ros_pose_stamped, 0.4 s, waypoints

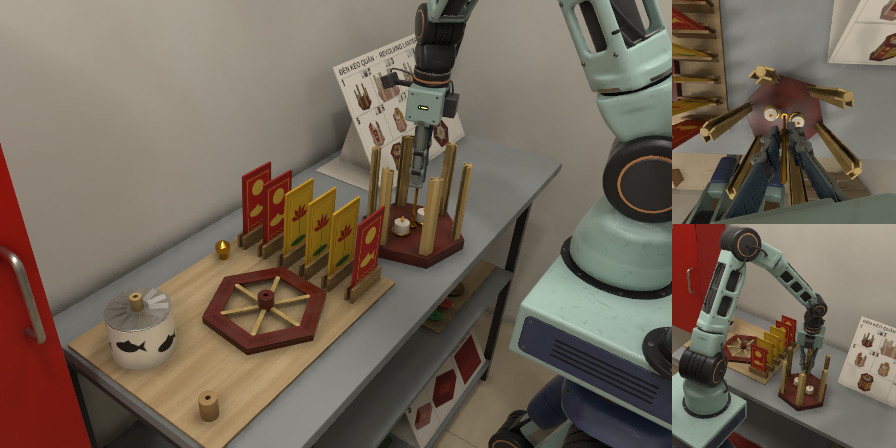R 424 -148 966, 1 1 -100, 33 -95 0, 15. Base. Camera -48 745 1501, 50 -67 -55, -79 -61 4
pose: {position: {x: 0.4244, y: -0.1481, z: 0.9656}, orientation: {x: -0.986, y: -0.165, z: -0.004, w: 0.003}}
gripper: {position: 0.0146}
base: {forward: 0.0000, left: 0.0000, turn_left: 0.000}

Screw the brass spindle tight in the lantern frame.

pose: {position: {x: 0.4262, y: -0.1500, z: 0.9656}, orientation: {x: -0.967, y: 0.254, z: -0.005, w: 0.003}}
gripper: {position: 0.0093}
base: {forward: -0.0002, left: -0.0001, turn_left: 0.000}
